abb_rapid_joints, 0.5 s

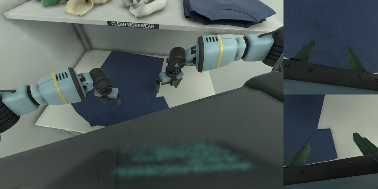R joints 108 53 -115 112 -97 69 -120, 421 -269 907, 0 0 -100, 0 -100 0, 110. L joints 90 21 -98 93 75 -77 50, 452 64 860, 1 -1 -100, -42 -91 0, 79. Torso joints 486. Base. Head -17 57. Camera 121 -21 1395, 52 -16 -84, -30 -96 0
T_ROB_R: MoveAbsJ [108.4,53.1,-114.6,112.2,-96.5,69.1,-120.1], vmax, fine, tool0;
T_ROB_R: g_MoveTo 110.0;
T_ROB_L: MoveAbsJ [90.1,21.0,-97.8,92.5,74.6,-77.3,49.7], vmax, fine, tool0;
T_ROB_L: g_MoveTo 79.0;
Set_torso [485.9];
Set_base [0.0,0.0,0.0];
Set_head [-17.2,57.3];

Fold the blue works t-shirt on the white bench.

T_ROB_L: MoveAbsJ [88.0,16.9,-100.5,104.7,69.8,-79.6,63.2], vmax, fine, tool0;
T_ROB_L: g_MoveTo 68.0;
Set_base [0.2,-0.1,0.0];
Set_head [-17.1,57.2];
